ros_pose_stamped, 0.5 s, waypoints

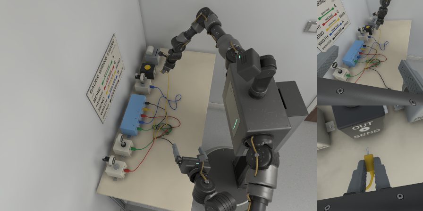R 445 -600 896, 40 -13 -91, -32 -95 -1, 15. L 358 190 1331, 17 -92 -36, -90 0 -43, 110. Base. Camera 415 605 2345, 5 -53 -85, -100 4 -8
right_pose: {position: {x: 0.4454, y: -0.5996, z: 0.8963}, orientation: {x: 0.963, y: -0.160, z: 0.215, w: 0.030}}
right_gripper: {position: 0.0149}
left_pose: {position: {x: 0.3579, y: 0.1905, z: 1.3306}, orientation: {x: 0.493, y: -0.663, z: 0.506, w: 0.249}}
left_gripper: {position: 0.1100}
base: {forward: 0.0000, left: 0.0000, turn_left: 0.000}

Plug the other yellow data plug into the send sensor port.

right_pose: {position: {x: 0.4585, y: -0.6095, z: 0.8800}, orientation: {x: 0.965, y: -0.130, z: 0.225, w: 0.033}}
right_gripper: {position: 0.0000}
left_pose: {position: {x: 0.3588, y: 0.1906, z: 1.3303}, orientation: {x: 0.493, y: -0.663, z: 0.506, w: 0.249}}
